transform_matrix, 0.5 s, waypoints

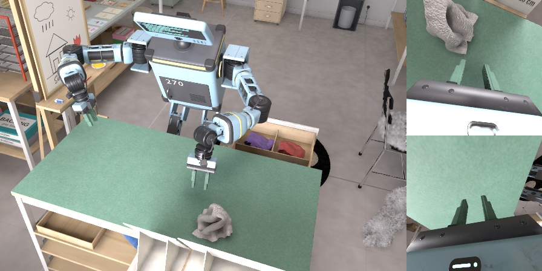R 476 -332 940, 0 27 -96, -100 2 1, 32. L 695 260 920, 34 2 -94, 5 -100 0, 39. Base. Camera 1711 532 2019, -75 -20 -63, -28 96 4
right matrix: -0.023 -1.000 -0.004 0.476 -0.964 0.022 0.266 -0.332 -0.266 0.010 -0.964 0.940; gripper: 0.032
left matrix: 0.939 0.053 0.340 0.695 0.049 -0.999 0.020 0.260 0.340 -0.002 -0.940 0.920; gripper: 0.039
base: 0.000 0.000 0.000

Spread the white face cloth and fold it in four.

right matrix: -0.023 -1.000 -0.002 0.474 -0.964 0.022 0.266 -0.331 -0.266 0.008 -0.964 0.941
left matrix: 0.938 0.053 0.342 0.693 0.049 -0.999 0.020 0.260 0.342 -0.002 -0.940 0.922
base: 0.040 0.000 0.001
